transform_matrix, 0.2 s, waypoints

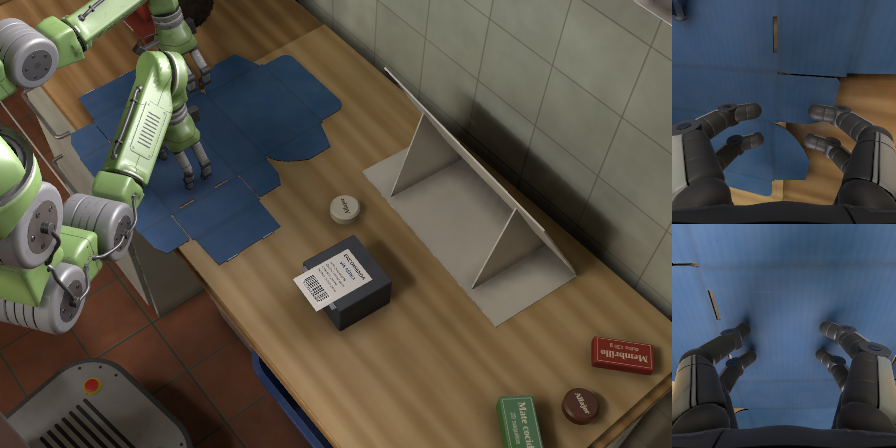R 486 13 26, 1 1 -100, 17 99 1, 77, tips 19 -45 147, 18 48 146, -18 47 146, -18 -43 146. L 638 162 42, -3 -20 -98, 16 96 -21, 46, tips 18 31 131, 18 -30 131, -18 -30 131, -18 31 131. Base. Camera -92 -913 1298, 43 39 -82, 66 -75 0
right matrix: -0.986 0.166 0.009 0.486 0.166 0.986 0.005 0.013 -0.008 0.007 -1.000 0.026; gripper: 0.077; thumb: 0.019 -0.045 0.147; index: 0.018 0.048 0.146; middle: -0.018 0.047 0.146; ring: -0.018 -0.043 0.146
left matrix: -0.986 0.164 -0.032 0.638 0.167 0.965 -0.204 0.162 -0.003 -0.206 -0.979 0.042; gripper: 0.046; thumb: 0.018 0.031 0.131; index: 0.018 -0.030 0.131; middle: -0.018 -0.030 0.131; ring: -0.018 0.031 0.131
base: 0.000 0.000 0.000

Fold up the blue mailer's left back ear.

right matrix: -0.986 0.166 0.000 0.492 0.166 0.986 0.001 -0.005 0.001 0.001 -1.000 0.015; gripper: 0.075; thumb: 0.018 -0.046 0.147; index: 0.018 0.045 0.147; middle: -0.018 0.045 0.146; ring: -0.018 -0.046 0.147
left matrix: -0.986 0.163 -0.034 0.639 0.166 0.965 -0.203 0.162 -0.001 -0.206 -0.979 0.042; index: 0.018 -0.031 0.131; middle: -0.018 -0.031 0.131
